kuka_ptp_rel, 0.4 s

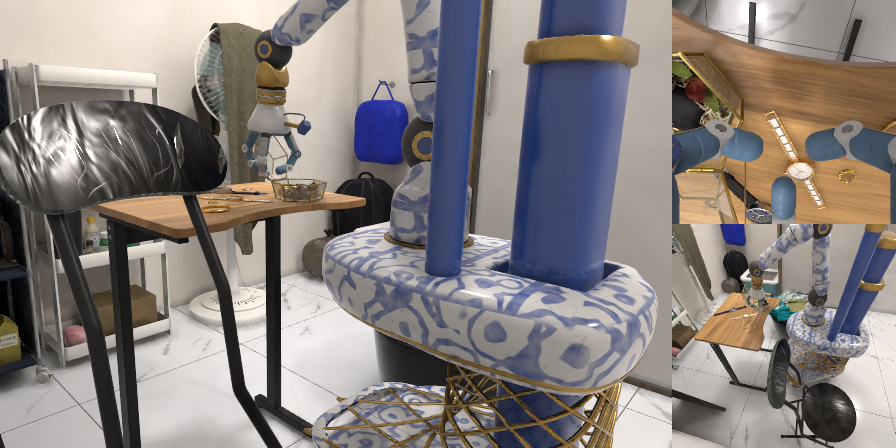R joints -18 2 -2 125 -8 46 -47, 414 77 754, 15 -6 -99, 37 93 0, 33, tips 0 -24 132, 21 12 133, -21 12 133. Torso joints 273. Base. Camera -406 757 875, 66 -72 -21, -74 -68 2

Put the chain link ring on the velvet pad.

PTP_REL {A1 -4.55, A2 13.20, A3 -1.57, A4 -14.40, A5 5.89, A6 5.90, A7 -0.87}
GRIP(33.1)
